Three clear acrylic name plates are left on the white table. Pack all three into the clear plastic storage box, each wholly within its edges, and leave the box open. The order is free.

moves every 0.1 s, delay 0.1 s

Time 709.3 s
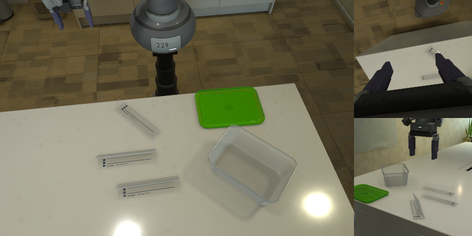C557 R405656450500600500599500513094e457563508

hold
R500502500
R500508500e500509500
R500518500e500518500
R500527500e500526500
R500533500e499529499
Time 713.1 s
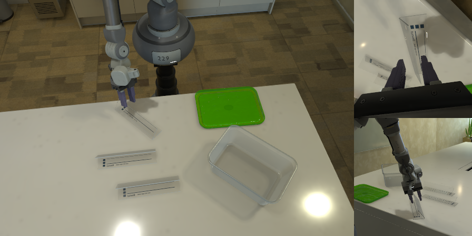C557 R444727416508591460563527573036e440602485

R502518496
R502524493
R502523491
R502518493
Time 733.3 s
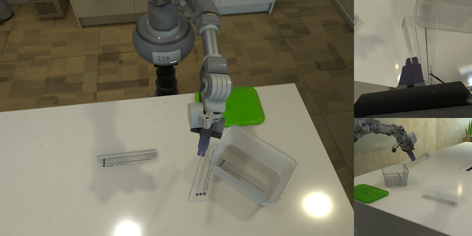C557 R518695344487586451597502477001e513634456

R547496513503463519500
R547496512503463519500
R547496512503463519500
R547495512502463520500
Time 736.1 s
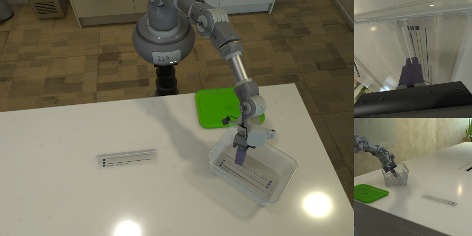C557 R554733351491585448552549570001e527657456

R500500500500500500519
R501499502
R501497502
R501497502
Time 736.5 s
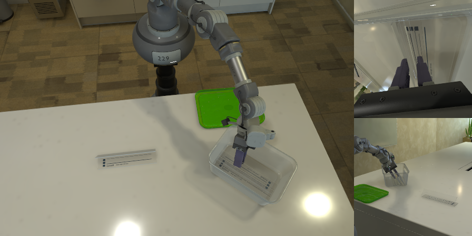C557 R554733352491585448552549570020e527657456

hold
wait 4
R500499501
hold
hold
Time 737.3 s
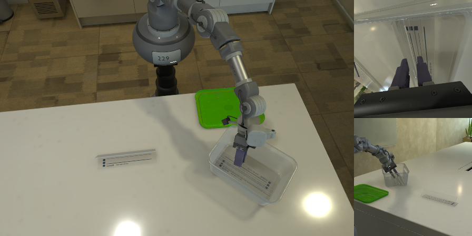C557 R554732352491585448552549570020e527657456

hold
hold
R503488505
R505476508
R506456508
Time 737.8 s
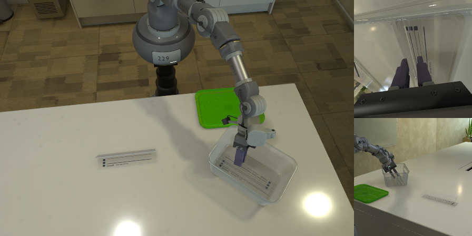C557 R554732352491585448552549570020e527656457

R501444506500502499503
R486442504500510495500
R470450505501519491504
R455467506502528486500
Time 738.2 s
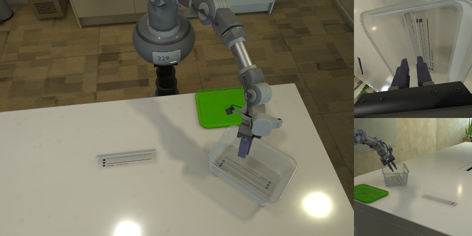C557 R553714354490585448557548567020e526641461

R448483506502533484507
R444495507502536483500
R443500507501537484500e487481502
R442501507501537484500e488485501
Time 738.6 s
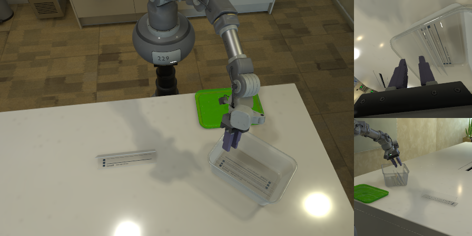C557 R539708356489587453582535546027e522633461

R443501507500538485505e488487500
R443502507500538485500e486490498
R443502507500538486503
R442502508500538487500
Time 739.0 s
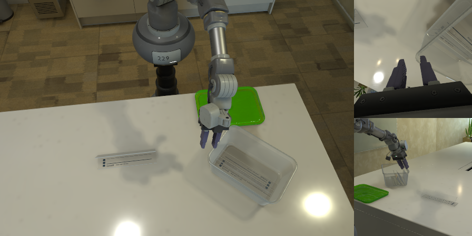C557 R521709358486590458598518506032e518628462

R442502508500539487500
R443502508500539488500
R442502507499539489505
R443502507499539490500
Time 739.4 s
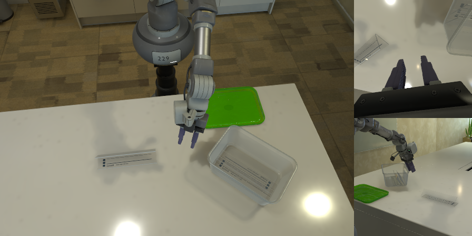C557 R502710360483592465593503463035e512626460

R443502507498540490500
R443502507498540491500
R443503507498540491504
R442505507498539492500
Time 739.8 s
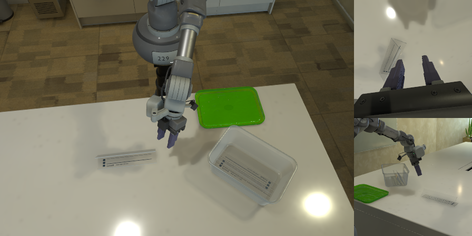C557 R483710363480594472567492426040e507626458

R443510507497538493500
R449523505498534494500
R457534503498528496503
R471540500499518497500
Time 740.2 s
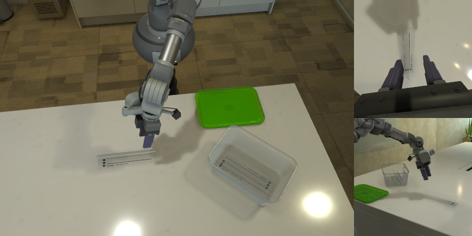C557 R465714365478595478529485405044e501630454

R483537499499510499500
R493524499
R498512500
hold
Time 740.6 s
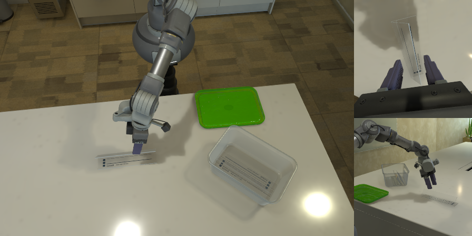C557 R457726364477595481512484402047e498638449

hold
hold
R499509499
R497518498
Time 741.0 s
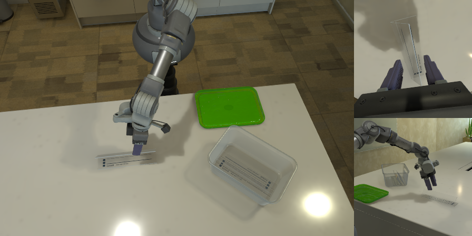C557 R457727364476595481512483402047e498638449

R495525497
R495524497
R496518498
R497512498
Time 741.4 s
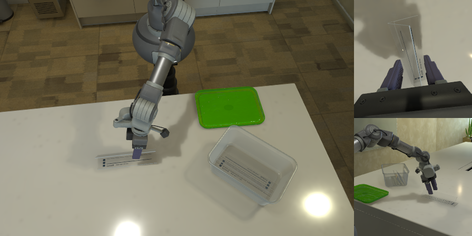C557 R455735363476595481512484402047e496644446

hold
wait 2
R500499501500500500460
R500500500500500500460
R500499500500500500460
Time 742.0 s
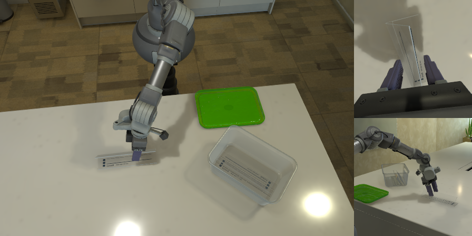C557 R455736363476595481513483402047e496645446

hold
hold
R500500501500500500471
hold
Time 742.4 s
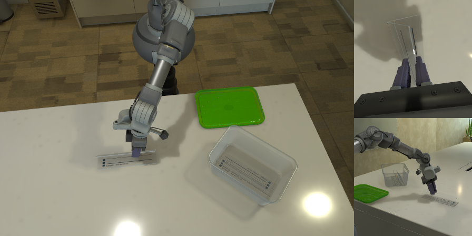C557 R455735363476595481513484402014e496645446

hold
hold
hold
R500502498
R500497498
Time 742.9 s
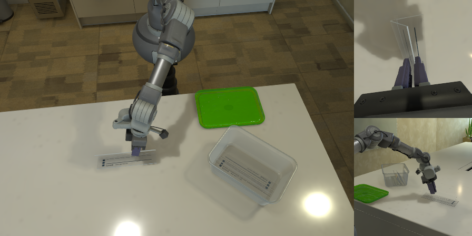C557 R455735363476595482513484402012e496644446

R500493498
R500489498
R500480499
R501467500e505484507
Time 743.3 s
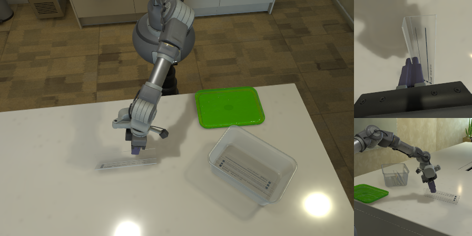C557 R455733363477595482512484402001e496643446

R504455501500498500500
R509449500500494501500
R523451499502485501500
R538458499504475502500
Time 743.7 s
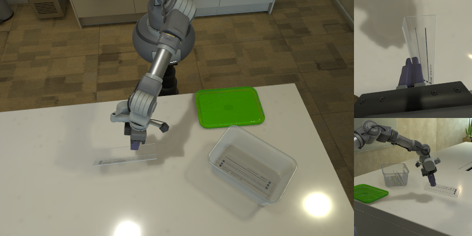C557 R457719363477595480516484403001e497634450

R551469498505466503500
R557479497505462504500
R560485497504460505500
R561489497504460505500
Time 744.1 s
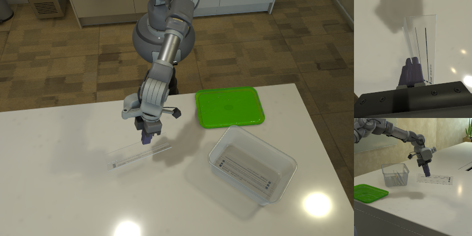C557 R473709362481596478551490415001e502628455

R562489497503460505500
R562490498503460505500
R562489498502460505500
R562489498502460505500
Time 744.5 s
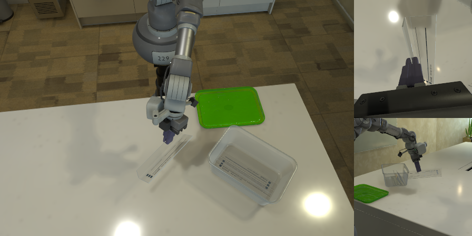C557 R490706361486596475581497441001e505626457

R561490497501460506500
R561490497501460506500
R561490497500460507500
R561490498499460507500
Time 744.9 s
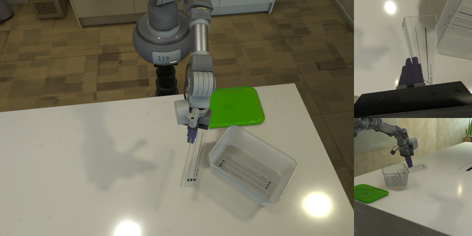C557 R510703360492596472599504483001e509626459

R561490498498460507500
R562490498498460507500
R561489497497460508500
R561490497497460508500
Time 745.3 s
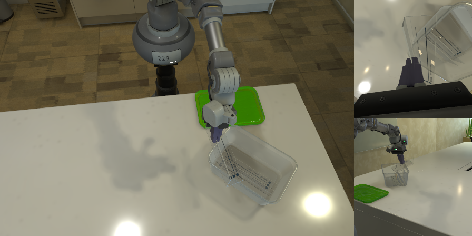C557 R531700360497595468595512529001e513628459

R561491497496461508500
R559495498496462508500
R546505498496471506500
R531514498497480504500
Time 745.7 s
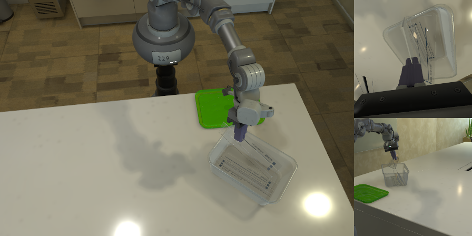C557 R551697359503594465571522566001e517636457

R516515499
hold
hold
hold
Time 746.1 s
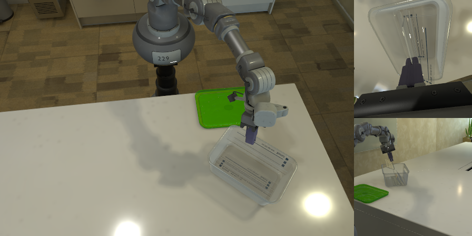C557 R558701358505593464558527577001e520642456

hold
R500512500500500500500
R500525500
R500541501
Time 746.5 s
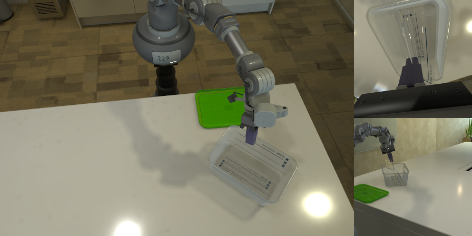C557 R559703358505593464558527577001e520642456

R500548500
R499552501500500501500e508522497
R499551500e508526496
R498545499
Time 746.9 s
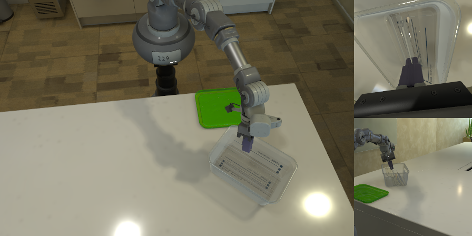C557 R559719358505593464557527577001e521647455

R498535498500500500500
R497523498
R498513498500500500512
R500505500
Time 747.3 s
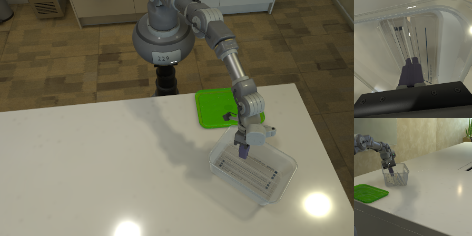C557 R558730357504593464557527577001e522655454

R501501502500500500515
R502500504
R504499506500500500519
R506499509
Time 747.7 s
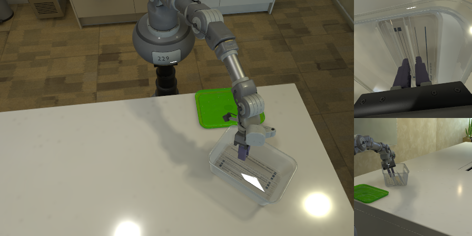C557 R559731358504593464557527577020e523655454

R508499512
R507499510
hold
hold
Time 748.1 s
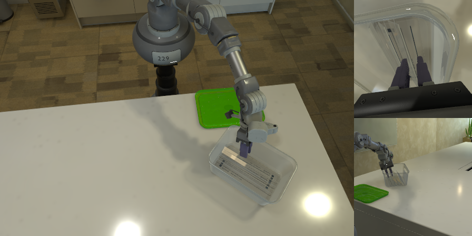C557 R561731361504593464557527577020e525652456

hold
R501489502
R503477504500500500505
R503459504
R501447505500500500530
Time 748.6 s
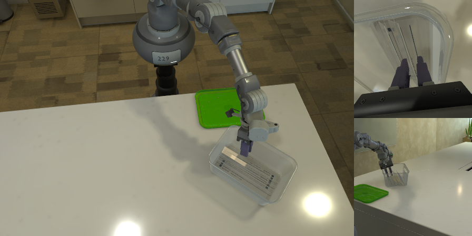C557 R561727362504593464557527577020e525648457

R497440511501500499500
R492440520501499498531
R486445531502499496500
R482453538502499495523
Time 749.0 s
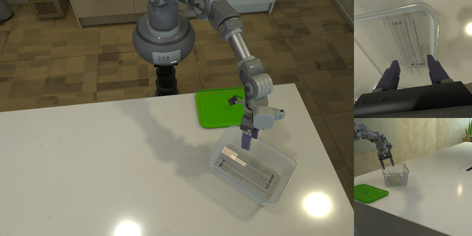C557 R561711364505593465557526578071e523637461

R482464537503499496500
R486474531503500497500
R491485520
hold
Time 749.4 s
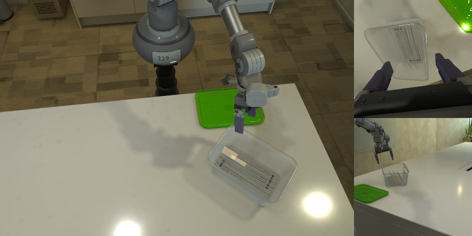C557 R555697377511594466558522579094e517615471

R498498504501500500500
hold
hold
hold
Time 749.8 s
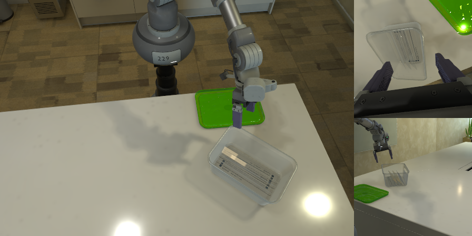C557 R554696378511594467558521579094e516614472

hold
hold
hold
hold
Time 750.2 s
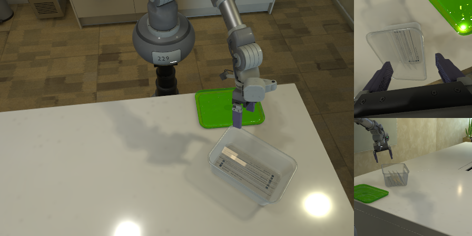C557 R554696378511594467558521579094e516614472

hold
hold
hold
hold
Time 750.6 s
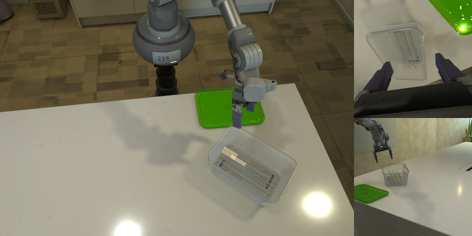C557 R554696378511594467558521579094e516614472

done
